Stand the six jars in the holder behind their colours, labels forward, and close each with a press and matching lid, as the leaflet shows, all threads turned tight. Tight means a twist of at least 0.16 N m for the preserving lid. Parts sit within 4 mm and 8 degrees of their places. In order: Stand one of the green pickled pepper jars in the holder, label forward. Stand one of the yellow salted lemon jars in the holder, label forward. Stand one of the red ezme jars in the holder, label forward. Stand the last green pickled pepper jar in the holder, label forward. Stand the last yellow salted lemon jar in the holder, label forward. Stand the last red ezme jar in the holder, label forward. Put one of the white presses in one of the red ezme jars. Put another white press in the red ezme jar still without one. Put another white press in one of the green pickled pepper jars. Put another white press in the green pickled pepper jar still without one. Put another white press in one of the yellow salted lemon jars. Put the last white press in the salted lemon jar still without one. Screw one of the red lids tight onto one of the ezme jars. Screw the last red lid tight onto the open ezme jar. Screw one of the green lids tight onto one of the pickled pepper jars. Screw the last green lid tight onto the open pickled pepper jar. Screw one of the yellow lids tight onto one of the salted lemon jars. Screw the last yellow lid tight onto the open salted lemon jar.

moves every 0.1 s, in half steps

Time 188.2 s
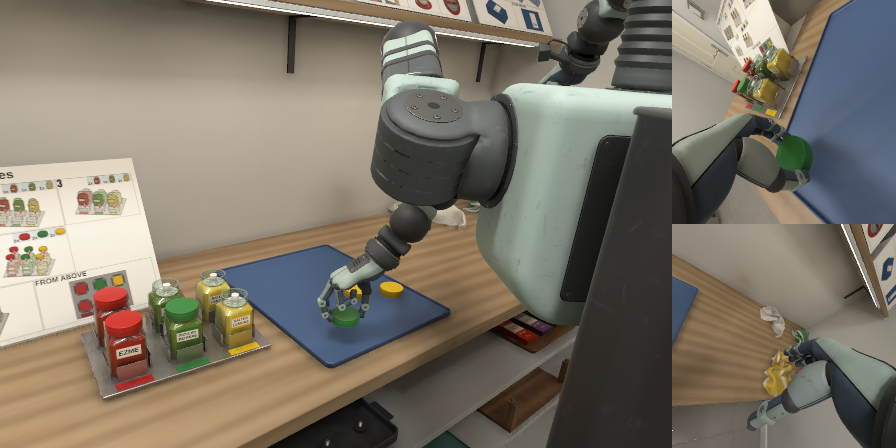C519 R601520476500600500495500600081t513490603i518589604m503590605r489590602e657458415 L511602437500600500596500527044t513490604i520433605m505432605r492466548e527491445

L426452503500422500500
L425454501500424500500
L425454501499424502500r500499499
L425456501499422502500
L423460501501422502500
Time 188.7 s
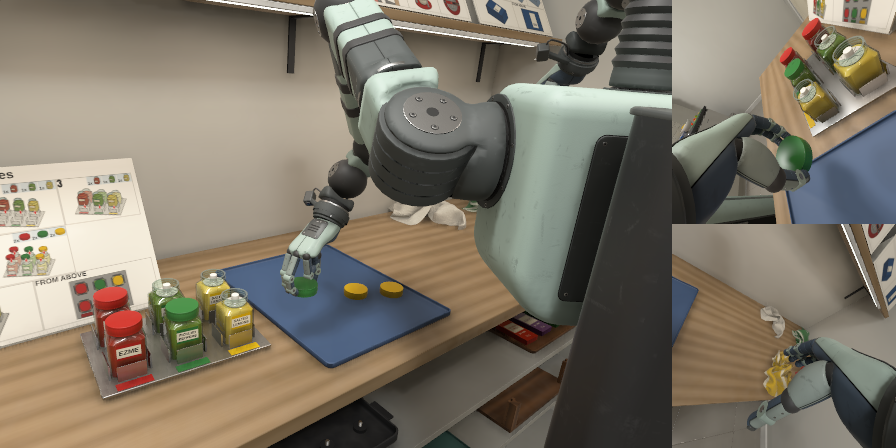C519 R601520477500600500495501600081t513490603i518589604m503590605r489590602e657458415 L491590438500600500553500585044t513490604i520433605m505432605r492464547e502481435

L420470503501422502500
L415480502500422500500t500482497m501509498
L415488502500424500500
L415490502499424502500
L415492502499422502500
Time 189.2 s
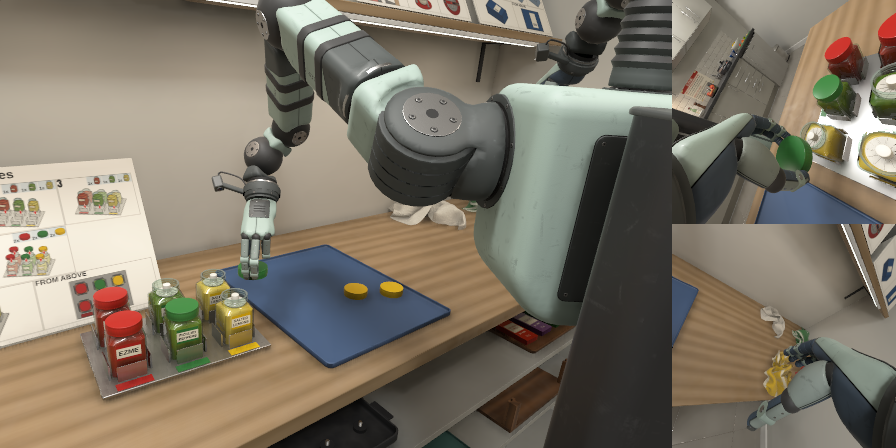C519 R601520477501600500495500600081t513490603i518589604m503590605r489590602e657458415 L468585439500600500483500599044t512490604i520433605m506432605r492464547e484486427

L415492500501422502500
L415492500501424502500
L417492501500424500500
L426492503500432500500
L438492501501444502500
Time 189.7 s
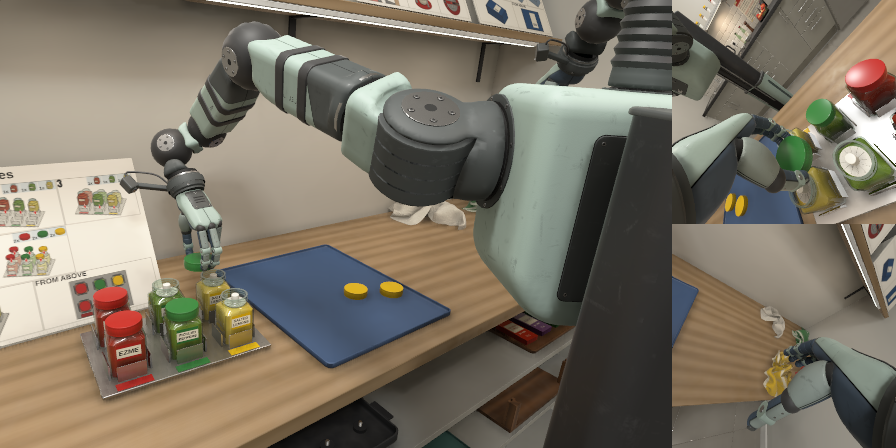C519 R601520476501600500495500600081t513490603i518589604m503590605r489590602e657458415 L446583439501600500423501564044t512490604i520433605m506432605r492464547e473500425

L456492500501458502500
L473494500501472502500
L489496497
hold
Lt502481498m499509498
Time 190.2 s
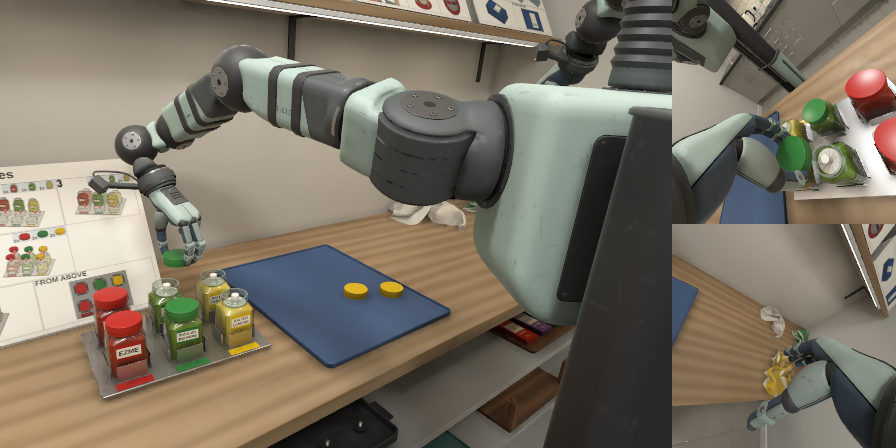C519 R601520476501600500495500600081t513490603i518589604m503590605r489590602e657458415 L438582440500600500411500546044t512490604i520433605m506432605r492464547e471506423

hold
hold
hold
hold
L506498498
hold
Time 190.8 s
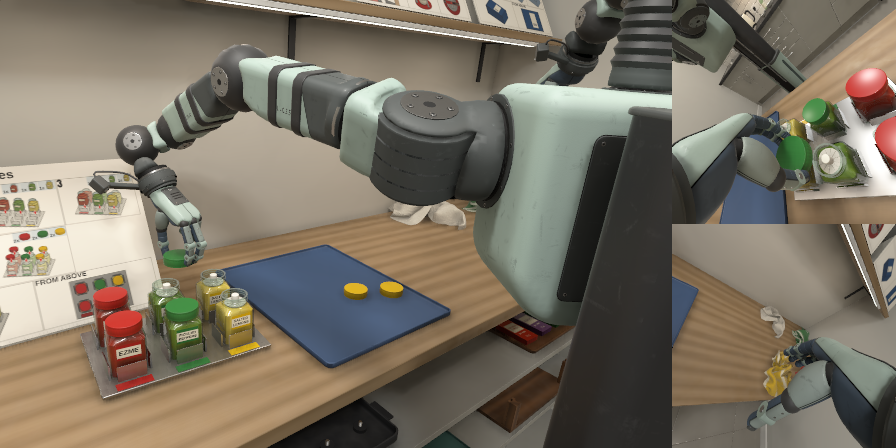C519 R601520476501600500495501600081t513490603i518589604m503590605r489590602e657458415 L439582440500600500411500546044t512490605i520433605m505432605r492464547e471506423

hold
hold
L500508492504498505500
L496516487507498510500
L492518481508500514500
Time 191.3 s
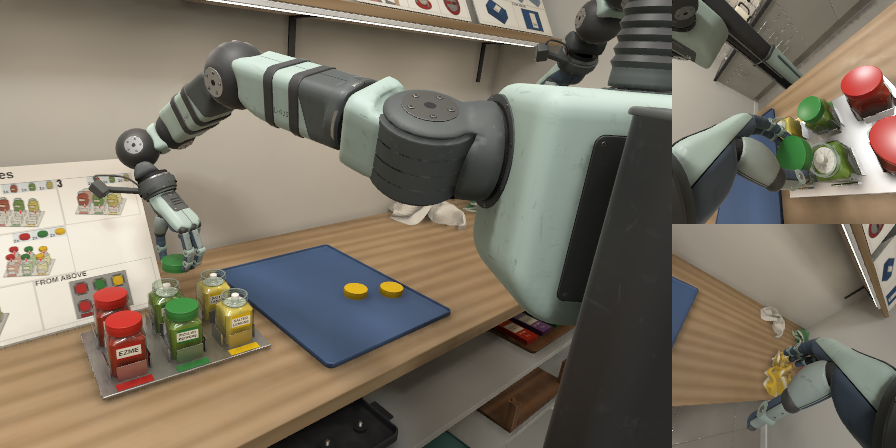C519 R601520477501600499495501600081t513490603i518589604m503590605r489590602e657458415 L438585438495600503411494545044t512490605i520433605m505432605r492464547e469505421

L492518481509500516500
L496520485506500513500
L499520488505500509500
L500520494505502509500
L498516499504500507500
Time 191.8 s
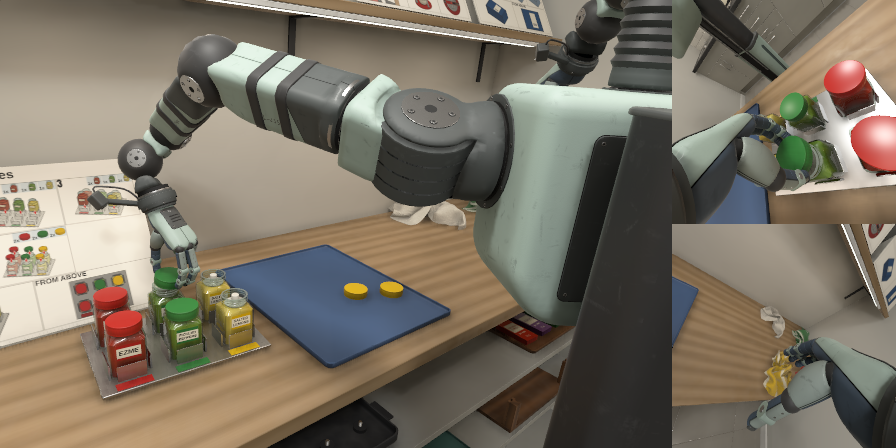C519 R601520477501600499495501600081t513490603i518589604m503590605r489590602e657458415 L436591436485598508412483545044t512490605i520433605m505432605r492464547e463504411

L494510502
L490506503497500497500
L490506503491500484500
L495508504489500476500
L501510502490500480500
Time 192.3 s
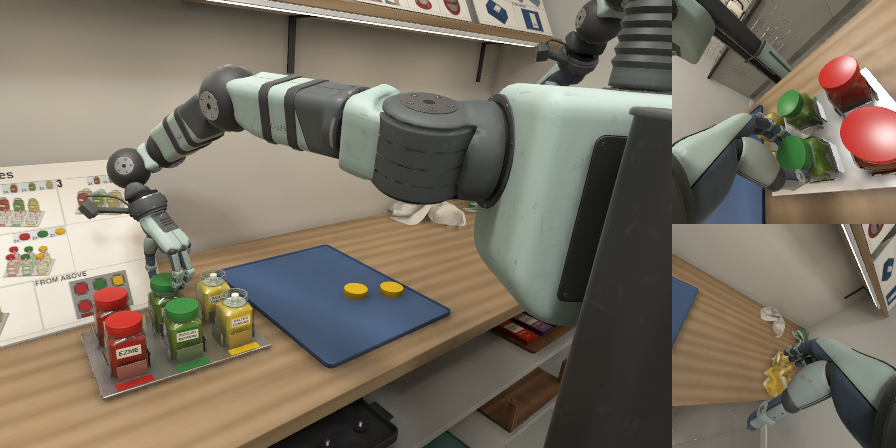C519 R601520477501600499495501600081t513490603i518589604m503590605r489590602e657458415 L434593437496600502411495545044t513490605i520433605m505432605r492464547e467513420

L505510496494500487500
L507506496498500494500
L507504496499500498500
hold
hold
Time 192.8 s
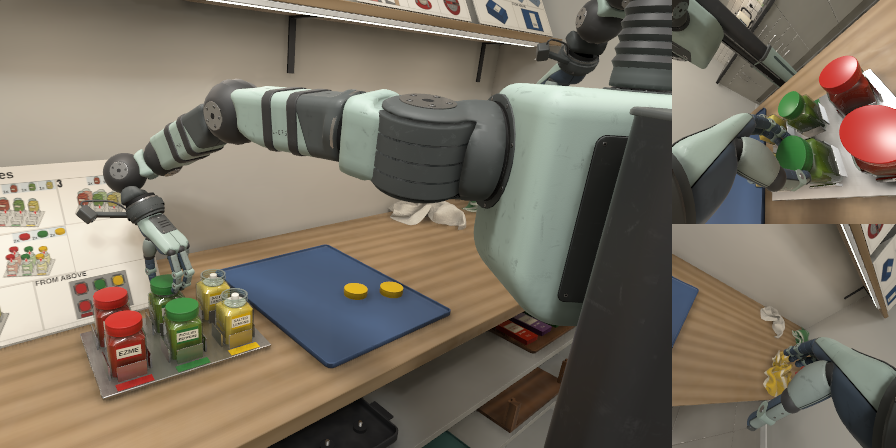C519 R601520476501600500495500600081t513490603i518589604m503590605r489590602e657458415 L434594437500600500411500545044t513491605i520434605m505434604r492464547e468518422

L504504499500546500500t500476496i499509499m500509499
L504504499502592499500t500470493i499513498m500512498
L506504498501610498500t500469492m500513497
L504504499499612498500i499514498
L504504499500612500500
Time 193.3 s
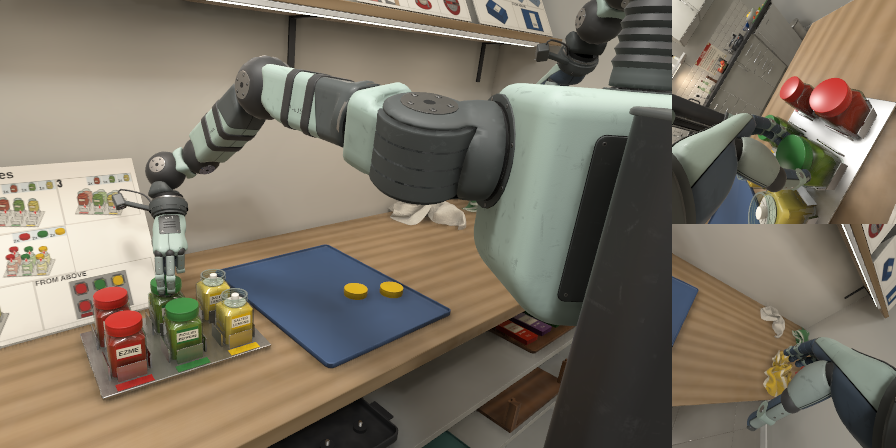C519 R601520477501600499495501600081t513490603i518589604m503590605r489590602e657458415 L434594437500600500474500597044t514490604i520433605m505433605r492464547e477509431

L504504499502612499500
L504504499501612498500
L504504499499612498500
L506504498500612500500
L506504498502612499500
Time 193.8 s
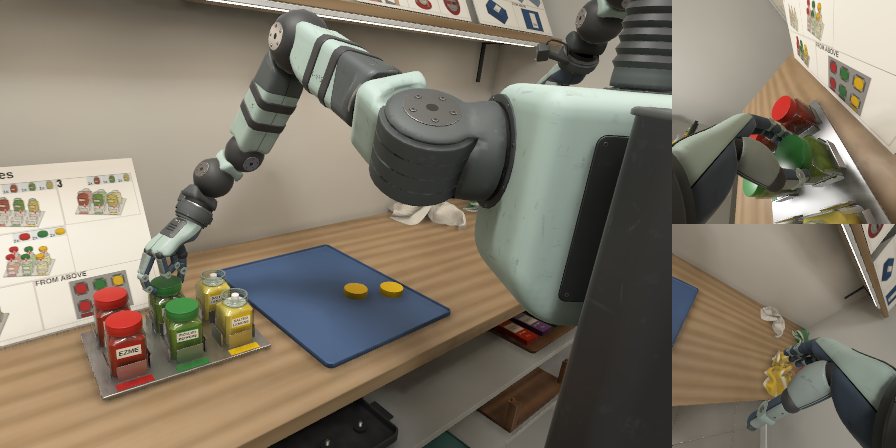C519 R601520477501600499495501600081t513490603i518589604m503590605r489590602e657458415 L433594437500600499569501572043t514489604i520433605m505433605r492464547e489493434

L506504498501614498500
L506504498501614498500e512468492
L506504498501612498500
L506504498501610498500
L506504498503606497500t500471493m500515496
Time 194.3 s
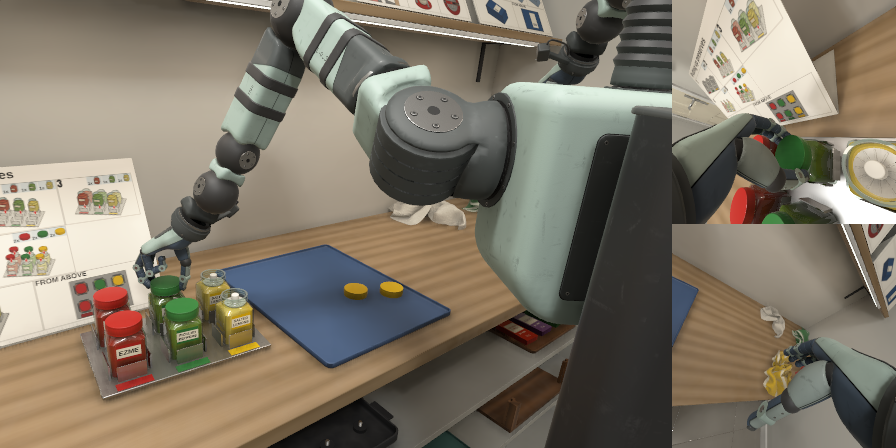C519 R601520476501600499495501600081t513490603i518589604m503590605r489590602e657457416 L434594437500600499598500479043t512489604i520433605m505432605r492464547e489484430

L506504498503600497500
L506504498502598499500
L506502498502596499500
L506502498501598498500
L506502498501606498500
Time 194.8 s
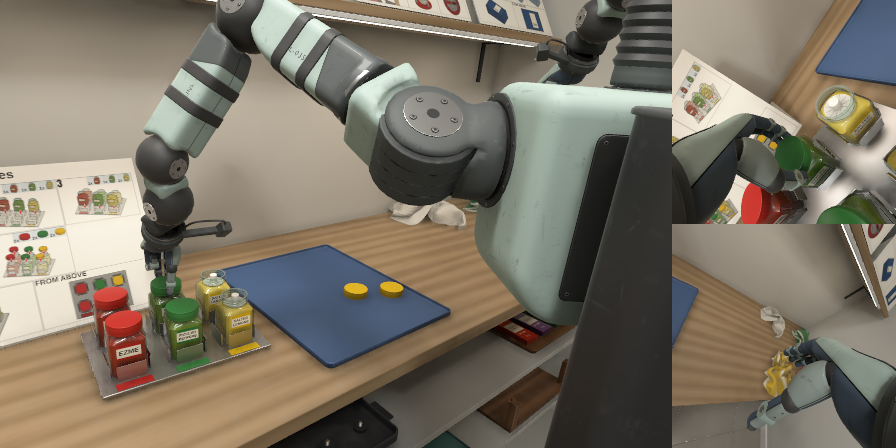C519 R601520476501600500495500600081t513490603i518589604m503590605r489590602e657457416 L434595437499600499543499410043t511489604i520434605m505432605r492464547e474486417

L506502498503610497500
L505502496503612497500
L503502497501612498500t504470493
L506504498502612499500e459568460
L506504498502608499500e460564447
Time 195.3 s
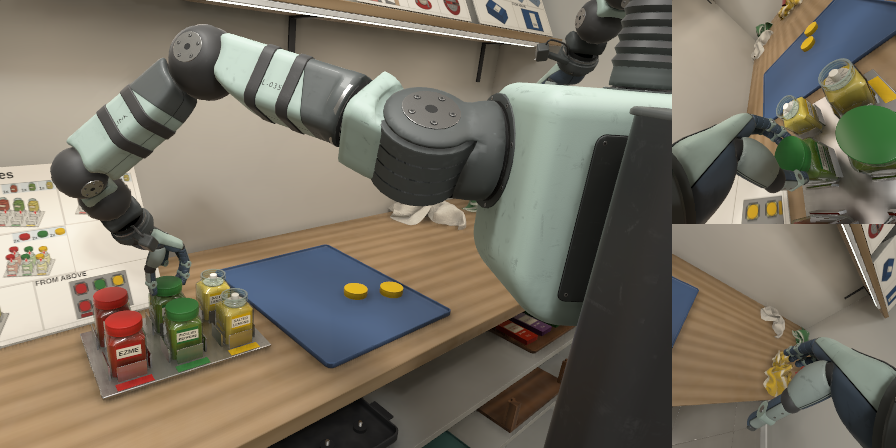C519 R601520476501600500495501600081t513490603i518589604m503590605r489590602e657458416 L434595437500600500444500417043t511490604i520434605m505433604r492464547e461502407

L504502499501598498500
L501504498502590499500e475568457
L501504498502590501500t504469493m500513498e486548473
L504500499502592499500
L504500499501598498500
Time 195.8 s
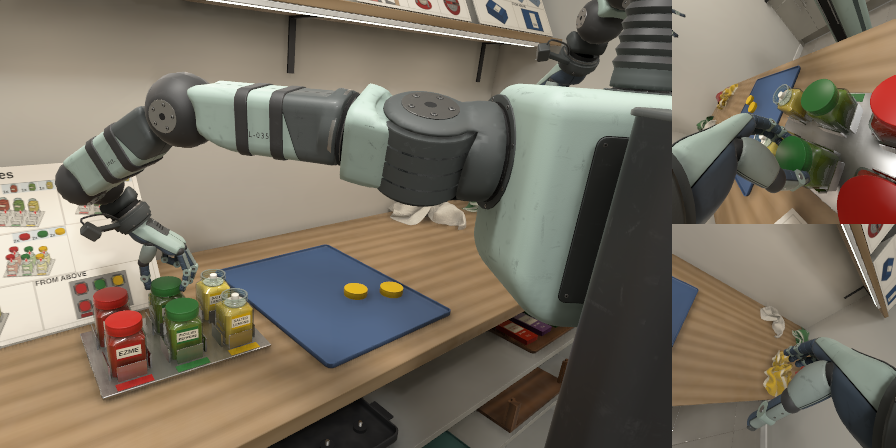C519 R601520476500600500495500600081t513490603i518589604m503590605r489590602e657458415 L434595436499600500401499490044t512491604i520435605m506434605r492464547e456516400

L502502499501604498500
L504502499501608498500
L506502498501610498500
L506502498500584500500
L505502496500540500500t496469493m500510497
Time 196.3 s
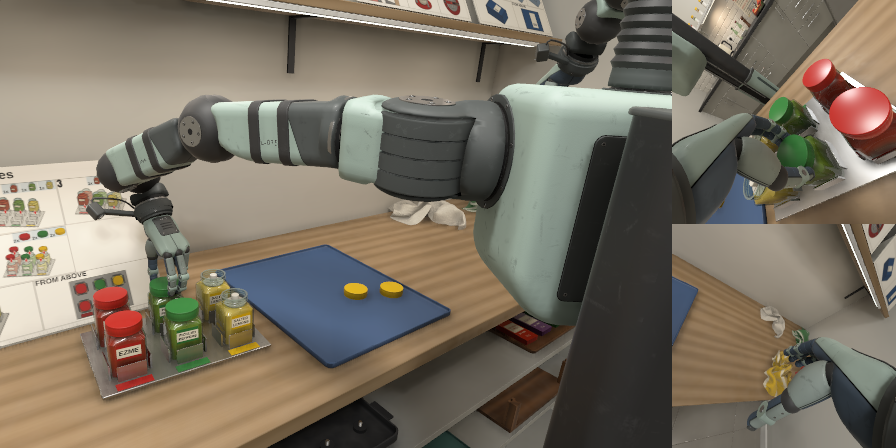C519 R601520477501600499495501600081t513490603i518589604m503590605r489590602e657458415 L434595437499600499427500568043t520491605i519434605m505436605r492464547e462523412

hold
Lt492469492
L506502498t494470493i499512498
Lt496486498i500506499m501505499
L506498498t501500500i500501500m500501500
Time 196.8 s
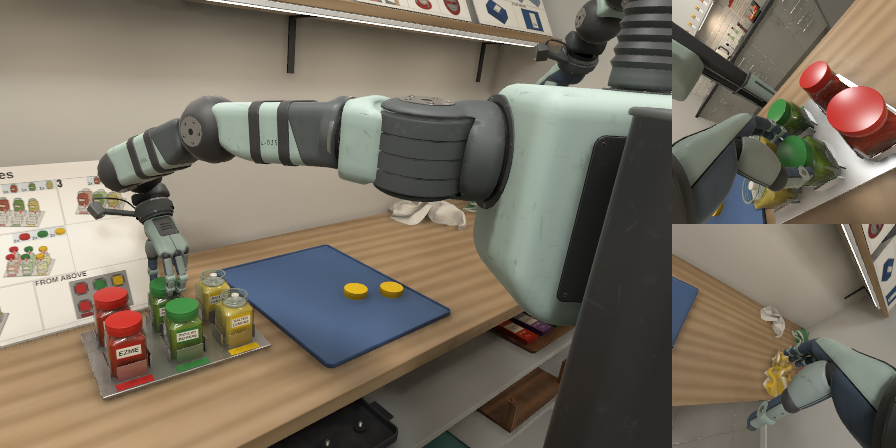C519 R601520476501600500495500600081t513490603i518589604m503590605r489590602e657458415 L434595436500600499428500569044t520492604i520435605m504435605r492464547e462523413

L506496498t500501500i500499500m500499500
L506496498
L506482500502496499500t499499500i500499500
L509462504502492499500t499500500i500498500m500499500
L526456509500476500500t499504500i500495500m500495500
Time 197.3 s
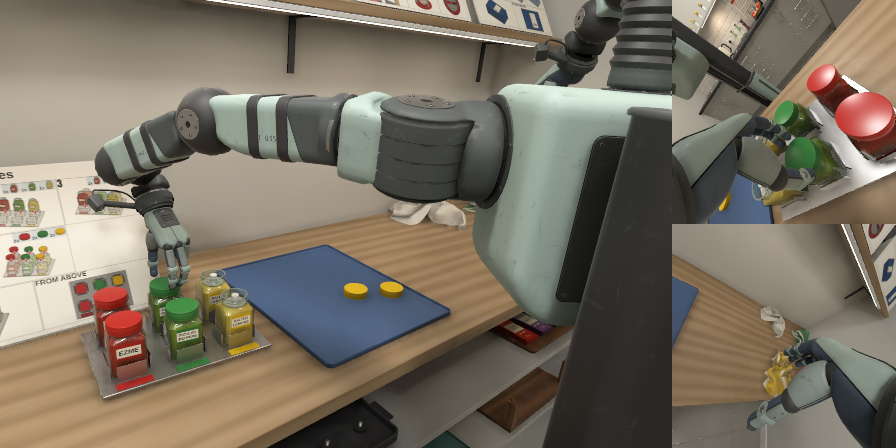C519 R601520477501600499495501600081t513490603i518589604m503590605r489590602e657458415 L435590437500600500425500566048t520494604i520432605m504434605r492464547e462520412

L547464518500454500500t497506500i500492500m500491500r500501504
L564478527500436500500t495505500i500492500m501491500r500502505e504454499
L575492535500428500500t495502500r500502506e512444513
L581498537499426498500t496500500r500501504e527430528
L581498537499426498500r500500503e539424534
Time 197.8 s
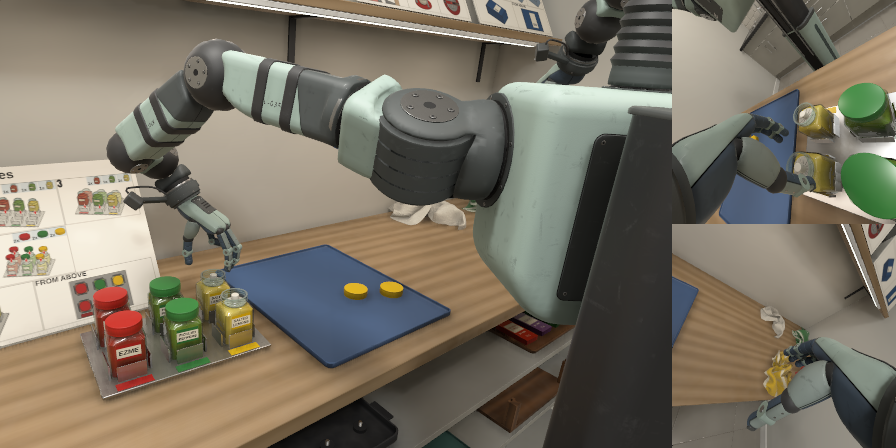C519 R601520477501600499495501600081t513490603i518589604m503590605r489590602e657457415 L453587446501600500401501511062t514499604i520424605m505424605r492466554e464505414

L579496535500426500500e546426535
L577496534501426502500r500500501e548432530
L577498534501424502500
L577500534500426500500
L577504536500426500500
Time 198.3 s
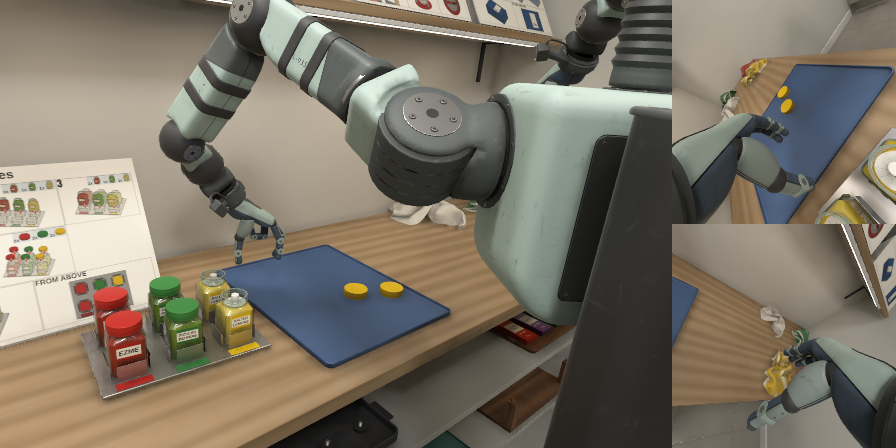C519 R601520476501600500495501600081t513490603i518589604m503590605r489590602e657458415 L473587456500600500417500444062t513499604i520424605m505424605r492466555e477487422

L577512536500426500500
L577518534501426502500
L575522535501426502500
L572522533501426502500
L572524533500426500500
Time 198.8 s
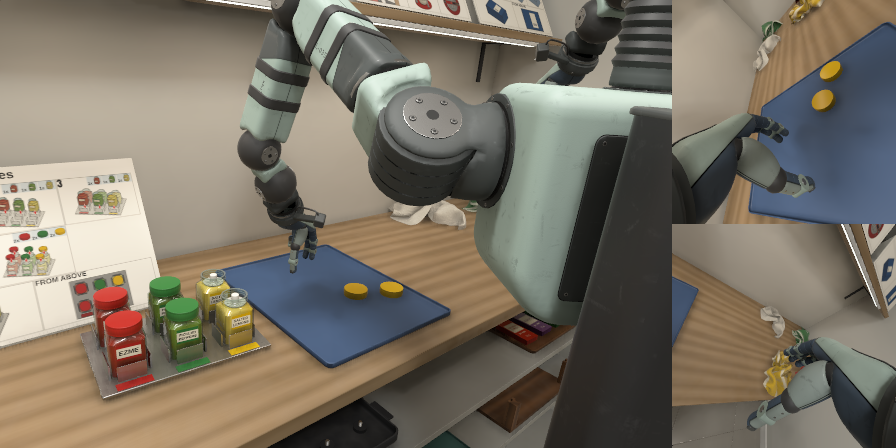C519 R601520476501600500495501600081t513490603i518589604m503590605r489590602e657458415 L493593466500600499472499404062t513499604i520424605m505424605r492466555e490480428

L572524531500428500500
L567522530501432502500e583504542
L565520529501436502500e573510535
L563520530501436502500e575520536
L559518531501436502500e595532539
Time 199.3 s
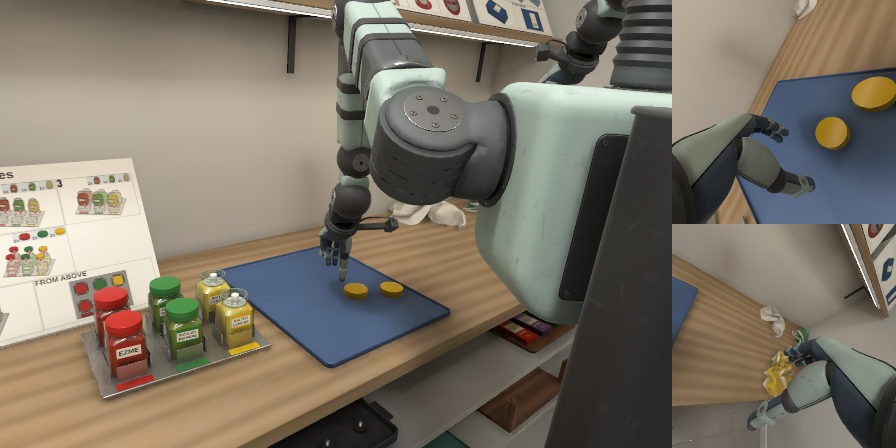C519 R601520476501600500495500600081t513490603i518589604m503590605r489590602e657457415 L510599474500600499533499405062t513499604i520424605m505424605r492466555e510482438

L555516530501440502500
L551516525501446502500
L536512517501460502500
L521508508501474502500
L509502504500486500500
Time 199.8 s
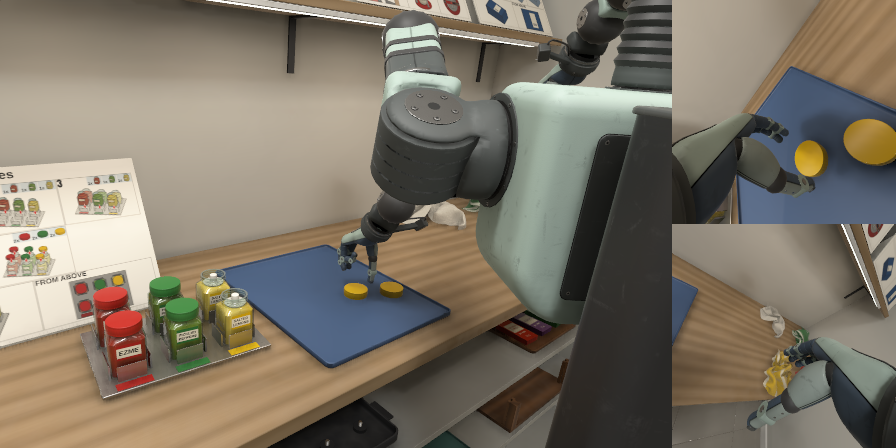C519 R601520477500600499495501600081t513490603i518589604m503590605r489590602e657457415 L521602480500600500565500424062t513499604i520424605m505424605r492466555e530489444

hold
hold
L499500498
L499502498
L500512500
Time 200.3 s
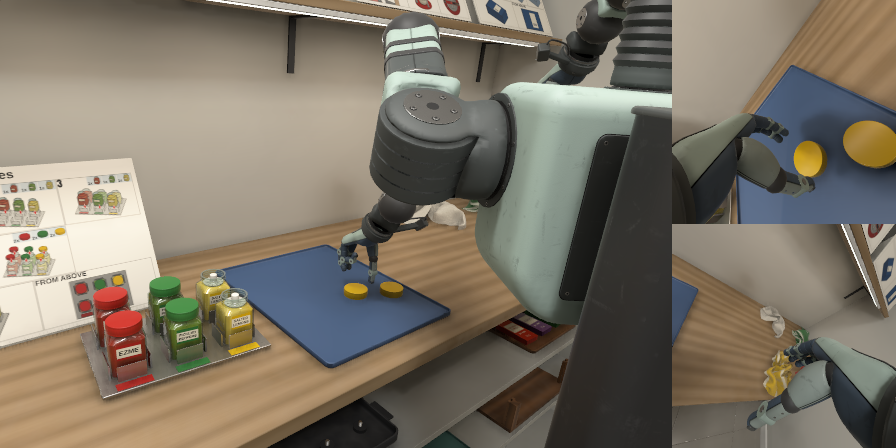C519 R601520477500600500495500600081t513490603i518589604m503590605r489590602e657457415 L521603480500600500566500425062t513499604i520424605m505424605r492466555e530490444

L498524501
L498536501
L498538501t499498500i500501500m500502500
L498532499t499495500i500504500m500505500
L499520498t500495500m500505500
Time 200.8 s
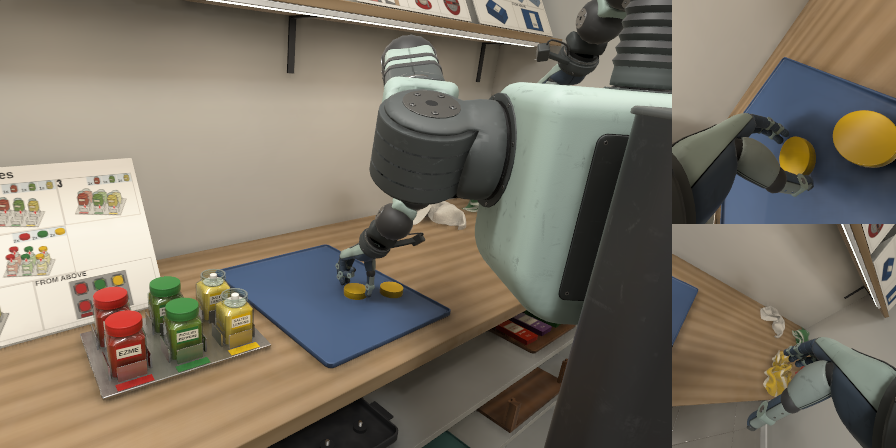C519 R601520477501600499495501600081t513490603i518589604m503590605r489590602e657457415 L520612481500600499566500424056t513496604i520426605m505427605r492466555e531498447

L501510498t500495500i500504500m500505500
Lt500495500i500504500m500505500
Lt500495500i500504500m500505500
Lt500495500i500504500m500505500
Lt500501500i500505500m500499500
Li500505500
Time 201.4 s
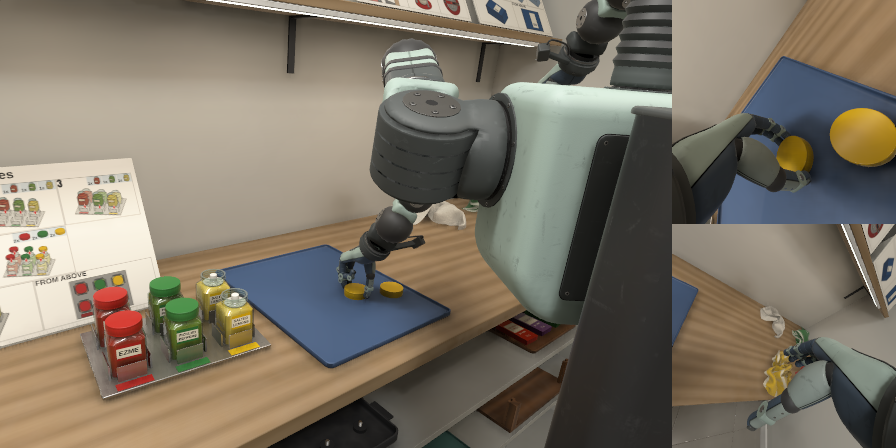C519 R601520477501600500495500600081t513490603i518589604m503590605r489590602e657457415 L521612481500600500565500424047t513492605i520432606m505432605r492466555e531499447

Lt500496500i500501500m500502500
Lt501487499i500502499m500506499r500500499
Lt501481498i499505499m500509498r500500497
Lt501481497i499508499
Li499510499m500510498r500500498
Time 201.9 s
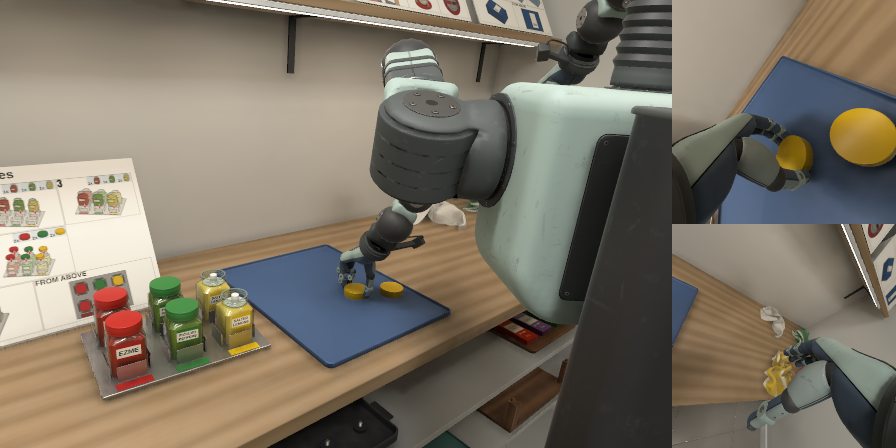C519 R601520477501600500495501600081t513490603i518589604m503590605r489590602e657457415 L521612481500600500565500424044t513490604i520432605m505432605r492466552e531499447

Lr500500498
Lr500500498
Lr500500498
L498498499
L496498499i499509499r500500498
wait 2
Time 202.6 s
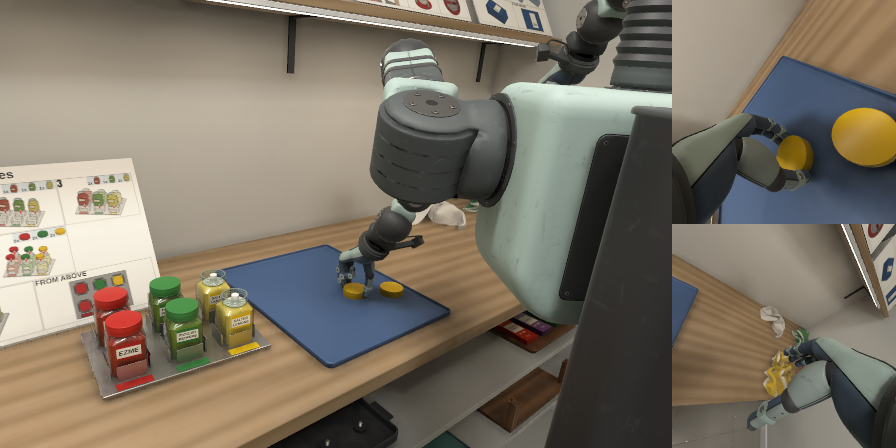C519 R601520477501600500495501600081t513490603i518589604m503590605r489590602e657457415 L520612481500600500565500424044t513490604i520433605m505433605r492466548e531499447

Lr500499499
hold
L499488496500496500500
L496470495500488500500
L488458487500470500500r500499499
L476456474501446502500
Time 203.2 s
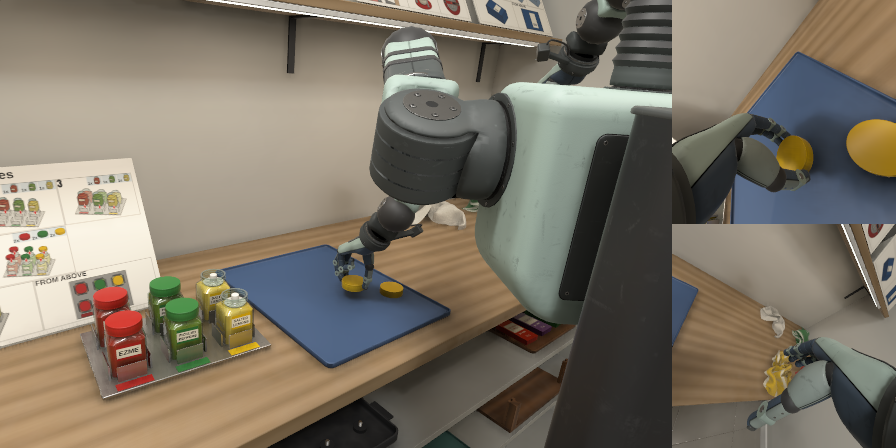C519 R601520477501600499495501600081t513490603i518589604m503590605r489590602e657457415 L518606479500600500577500436044t513490604i520433605m505433605r492465547e531495446

L464460463501430502500
L459468458501424502500
L456474455500422500500
L453474453498422501500
L453474453498422501500
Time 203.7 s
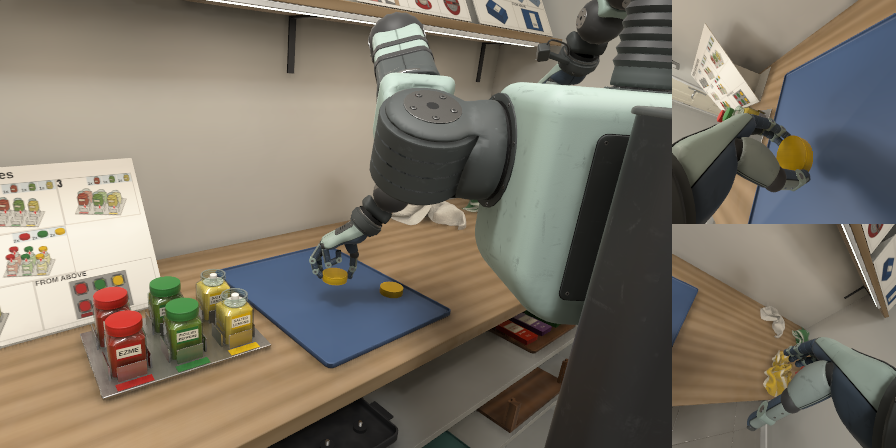C519 R601520477500600499495501600081t513490603i518589604m503590605r489590602e657457415 L507598467500600500600500502044t513490604i520433605m505433605r492464547e525490445

L453474453499424502500
L453474453501424502500
L453474453501422502500
L453476453498422501500
L453476453498424501500
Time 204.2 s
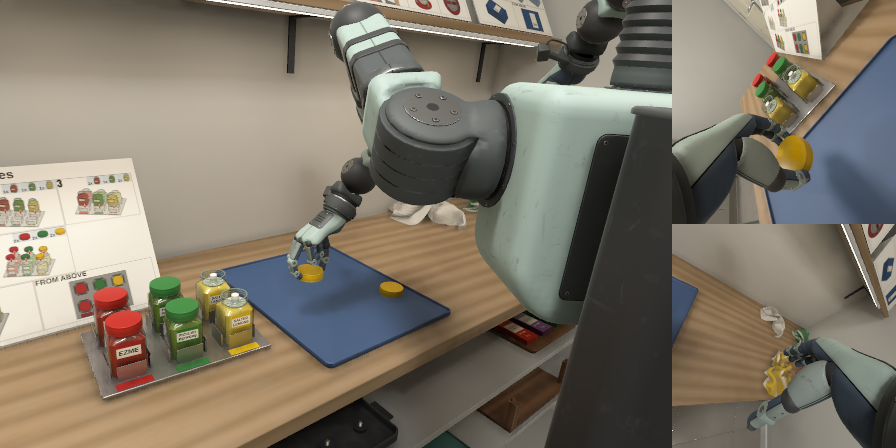C519 R601520477500600500495501600081t513490603i518589604m503590605r489590602e657457415 L494592455500600500573500568044t513490604i520433605m505433605r492464547e510488442

L455476453500424500500
L455474453500422500500
L455474453498424501500
L453476453499424502500
L455480453501424502500
